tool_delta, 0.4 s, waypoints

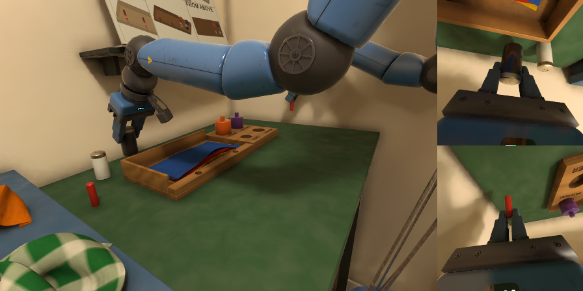R 265 132 882, -39 85 35, -67 0 -74, 13. L -248 154 576, -46 81 36, -61 0 -79, 39. Base. Camera 249, -2 33 94, 100 6 0

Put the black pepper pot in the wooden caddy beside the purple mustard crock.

R500500500500500500495 L513486456503500504490 B500500500
